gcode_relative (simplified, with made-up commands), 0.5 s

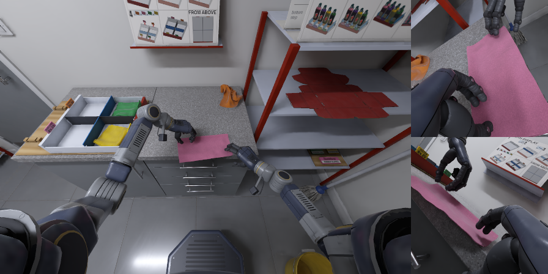R 487 -129 -3, 51 45 -73, 55 49 68, 70, tips 15 4 125, 24 90 126, 6 89 125, -9 40 66, -21 39 59. L 551 94 38, 1 -3 -100, -31 95 -3, 30, tips 15 -24 125, 24 -69 125, 6 -69 125, -10 -40 66, -21 -39 59. Base. Head 0 52. Camera 109 -1 636, 61 0 -79, 0 -100 0

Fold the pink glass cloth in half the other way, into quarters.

T1 G91 G1 X0.1 Y-0.3 Z-10.8 A0.0 B0.0 C0.0 S70.3
T2 G91 G1 X-2.1 Y6.6 Z-20.4 A0.0 B0.0 C0.0 S31.0
